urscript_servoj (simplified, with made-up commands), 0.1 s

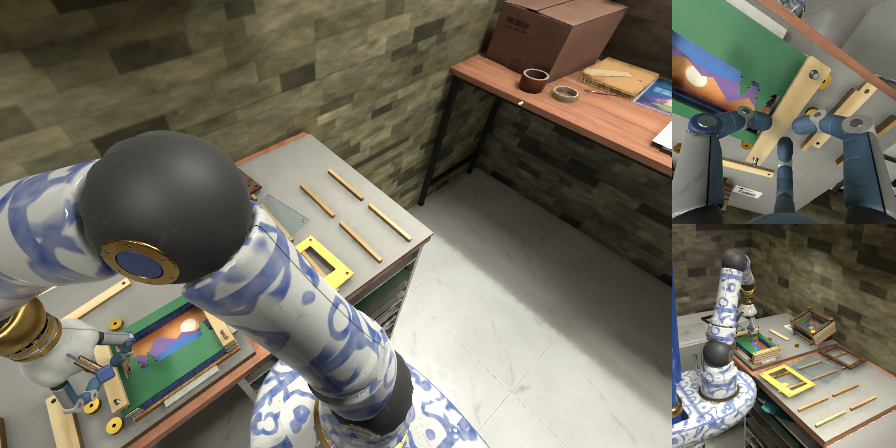R joints -36 20 11 107 -6 54 -39, 364 301 93, 0 -2 -100, 1 100 -2, 23, tips 0 -23 133, 15 10 131, -15 10 131. Torso joints 543. Base. Camera 0 103 663, 50 -40 -77, -63 -78 0
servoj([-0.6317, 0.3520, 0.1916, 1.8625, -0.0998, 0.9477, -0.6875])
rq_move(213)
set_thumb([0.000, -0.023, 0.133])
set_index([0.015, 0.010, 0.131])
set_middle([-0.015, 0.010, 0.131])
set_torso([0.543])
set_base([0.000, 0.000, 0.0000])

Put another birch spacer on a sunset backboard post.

servoj([-0.6332, 0.3814, 0.1906, 1.8835, -0.1101, 0.8983, -0.6870])
rq_move(240)
set_thumb([0.000, -0.020, 0.131])
set_index([0.015, 0.008, 0.131])
set_middle([-0.015, 0.008, 0.131])
